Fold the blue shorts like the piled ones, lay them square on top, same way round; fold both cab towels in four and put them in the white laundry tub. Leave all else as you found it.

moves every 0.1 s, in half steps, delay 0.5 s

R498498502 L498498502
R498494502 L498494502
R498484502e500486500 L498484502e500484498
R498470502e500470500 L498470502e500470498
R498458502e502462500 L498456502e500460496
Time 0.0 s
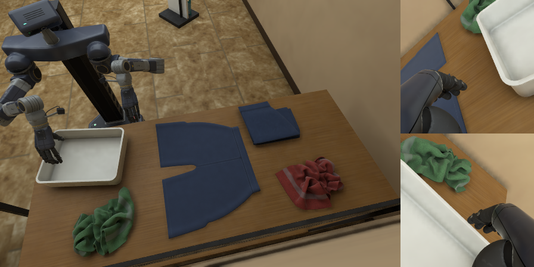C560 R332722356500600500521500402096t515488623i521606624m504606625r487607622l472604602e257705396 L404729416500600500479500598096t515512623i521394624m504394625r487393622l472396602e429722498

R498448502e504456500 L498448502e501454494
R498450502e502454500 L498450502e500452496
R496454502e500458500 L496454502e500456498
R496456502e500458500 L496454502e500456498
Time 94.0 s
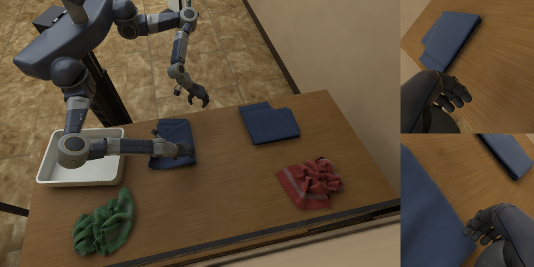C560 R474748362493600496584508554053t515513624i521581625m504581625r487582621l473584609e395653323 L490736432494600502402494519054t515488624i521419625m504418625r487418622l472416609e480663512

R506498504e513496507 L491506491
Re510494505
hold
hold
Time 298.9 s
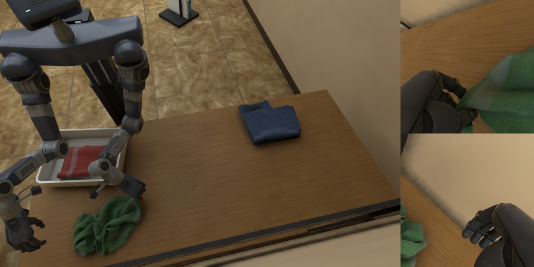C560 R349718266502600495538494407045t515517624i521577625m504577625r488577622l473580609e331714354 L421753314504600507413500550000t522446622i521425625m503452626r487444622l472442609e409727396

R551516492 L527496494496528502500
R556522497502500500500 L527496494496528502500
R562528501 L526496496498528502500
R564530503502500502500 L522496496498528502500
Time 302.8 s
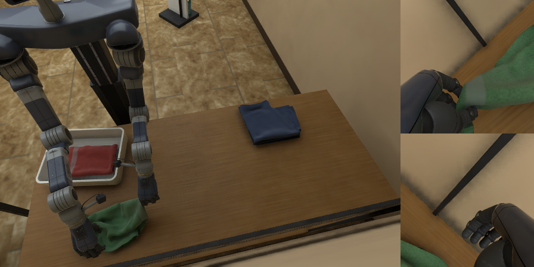C560 R402722263500600500538500407045t515517624i521577625m504577625r488577622l473580609e351685353 L441729306500600500493500600000t522445621i521425625m504453626r487444622l472442609e421709400

L500488502
hold
hold
R500496502
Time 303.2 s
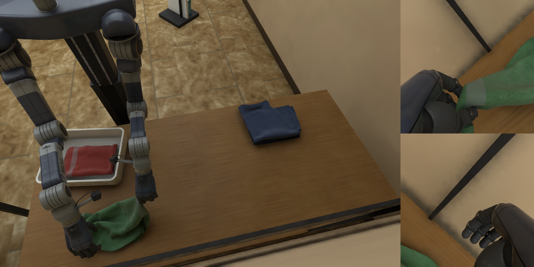C560 R402713263500600500538500407045t515517624i521577625m504577625r488577622l473580609e351676353 L441720306500600500493500600000t522445621i521425625m504453626r487444622l472442609e421700400

hold
hold
R483488509502502496500 L498480504496506500500
R460474517505502488500 L498452504492516497500
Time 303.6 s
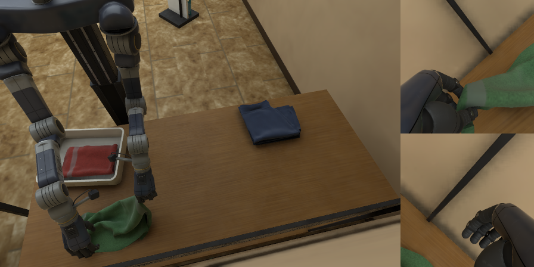C560 R402710263500600500538500407045t515517624i521577625m504577625r488577622l473580609e351672353 L441717306500600500493500600000t522445621i521425625m504453626r487444622l472442609e421696401

R448466520505502484500 L496436504490524497500
R444464519506504482500 L496432504488524497500
R444464519507504483500 L496432504488524497500
R446466520507504485500 L498434504488524497500
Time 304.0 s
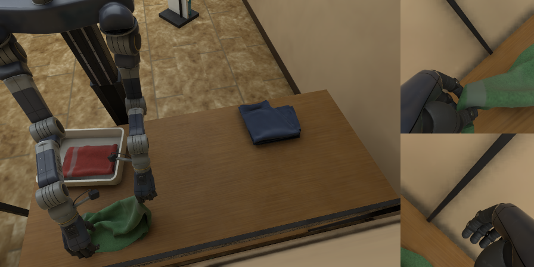C560 R402709263500600500538500407045t515517624i521577625m504577625r488577622l473580609e351672353 L441717306500600499493501600000t522445621i521425625m504453626r487444622l472442609e421696401

R448466520507502485500 L500434504488524497500
R446466522507502483500 L498434504490524497500t494498499i500503499
R446464520507504483500 L498434504490524499500t494496498i500504499m501504498
R446466520507504485500 L498434504488524499500t495494497i500505499m501504497
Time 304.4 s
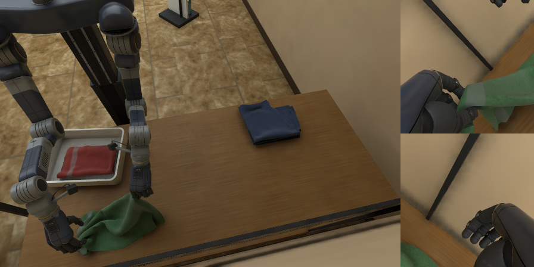C560 R391702267513599504535499406045t515517624i521577625m504577625r488577622l473580609e346678356 L440703306501600491510509599000t522445621i521425625m504454626r487444622l472442609e422695398

R456472518507504483500 L500434502488522499500t495492496i500506499m501505497
R470484520508504477500 L500436502490518501500t495490495i500507499m501506497
R478492518506504474500 L500440502492518503500t495489495i500508499
R481494516506504474500 L500442502490518503500t495489494
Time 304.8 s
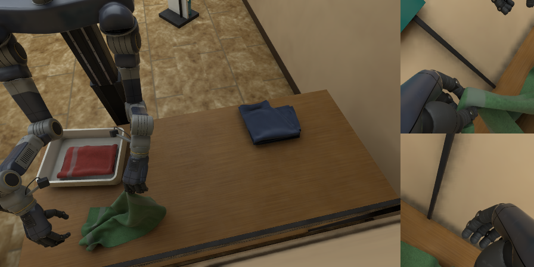C560 R381696271524597508533499406045t515517624i521577625m504577625r488577622l473580609e341681358 L440690306502599484527515595000t522445621i521425625m504454626r487444622l472442609e424693392

R481494516508504475500 L498440502490516503500
R483494517508504475500 L498440502490516503500m500507496e508468458
R482494519506504476500 L500440502490518503500e508464458
R480492518506504476500 L498440502490518503500
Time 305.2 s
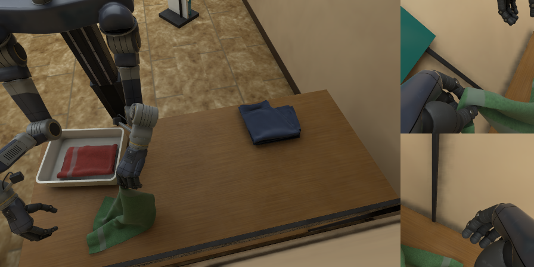C560 R372690276541590512529499404045t515517624i521577625m504577625r488577622l473580609e338683360 L440674306498597474543524587000t523444621i521426625m505453625r487444622l472442609e427688384

R480494518508504475500 L500440502490518503500t494490495
R483494517508504475500 L500440502492518503500
R483496517508504475500 L500438502492516503500e536468475
R482494519506504474500 L500440500490516503500e550472484
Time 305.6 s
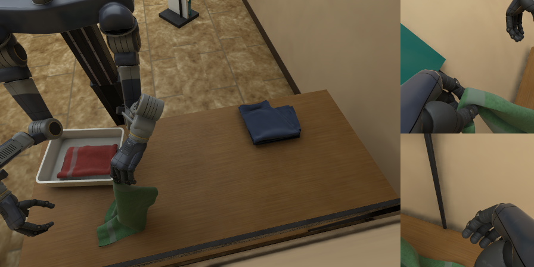C560 R369688279558580515526499403045t515517624i521577625m504577625r488577622l473580609e336686363 L439661305492594467554532578000t524443620i521426625m505454625r487444622l472442609e429682375

R487496515504502482500 L500450502492514503500e543476490
R493498507503500492500 L500464504494510503500e529482492
L500476502498508504500e521486494
L500478502498508504500e519486494
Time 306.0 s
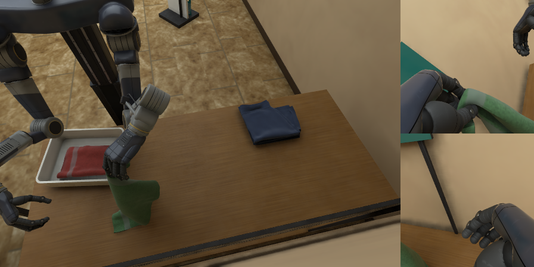C560 R365686283573566517523500403045t515517624i521577625m504577625r488577622l473580609e335688367 L439648305485591462563538567000t524443620i521426625m505454625r487444622l472442609e432674367

L500476502498508504500e518486496
R500498502 L500476502498508502500e518484496
L500482504498506502500e514488497
hold
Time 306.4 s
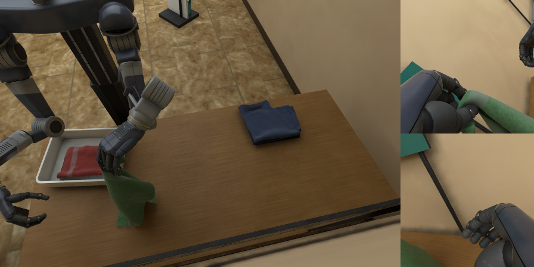C560 R363686285580557518521500402045t515517624i521577625m504577625r488577622l473580609e334690369 L439638305479589459569543559000t524443620i521426625m505454625r487444622l472442609e441669364

hold
hold
B499502500
B495508500
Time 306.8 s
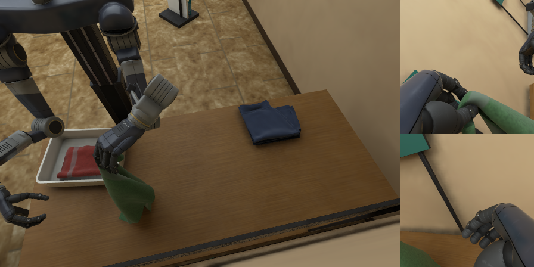C560 R363686284580557518521500402045t515517624i521577625m504577625r488577622l473580609e334690369 L439633305475588460571545554000t524443620i521426625m505454625r487444622l472442609e445666363

L502498504 B490516501
B484523502
B479531502
B475538502
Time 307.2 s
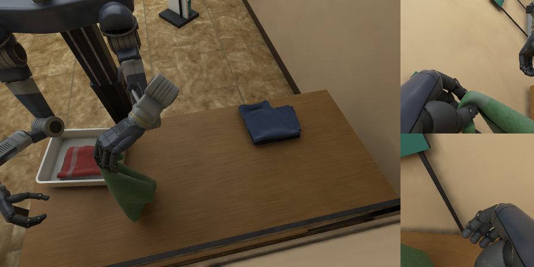C560 R363686285580557518521500402045t515517624i521577625m504577625r488577622l473580609e334690369 L439633305475588459571545553000t524443620i521426625m505454625r487444622l472442609e446665363

B472544502
B469548502
B467551503
B465554503
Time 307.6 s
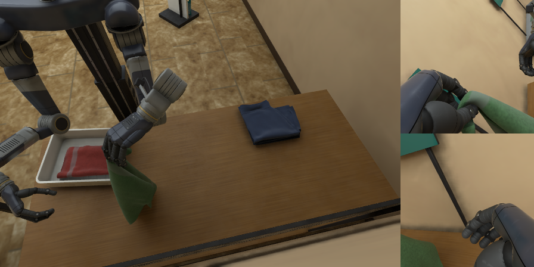C560 R370686291580557518522500402045t515517624i521577625m504577625r488577622l473580609e339690374 L445633311475588460571545554000t524443620i521426625m505454625r487444622l472442609e452665369

B464555503
B464555503
B464554503
B466552503
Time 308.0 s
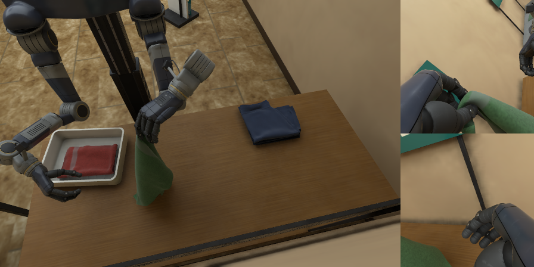C560 R389686308580557519522500403045t515517624i521577625m504577625r488577622l473580609e356690390 L464633329475588459571545554000t524443620i521426625m505454625r487444622l472442609e469665385

B469548503
B472543502
B476537501
B480530501
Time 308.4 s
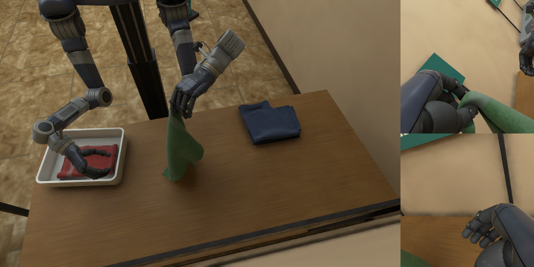C560 R412685329580557519523500403045t515517624i521577625m504577625r488577622l473580609e378690410 L487633350475588459570545555000t524443620i521426625m505454625r487444622l472442609e491665406

B485523502
B490515501
B495507500
hold
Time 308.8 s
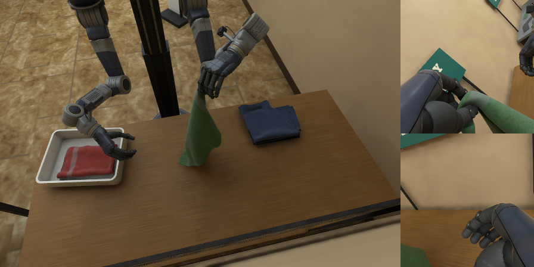C560 R431685346579558520524500403045t515517624i521577625m504577625r488577622l473580609e397690427 L506633368475588459570546555000t524443620i521426625m505454625r487444622l472442609e510665425

hold
hold
hold
hold
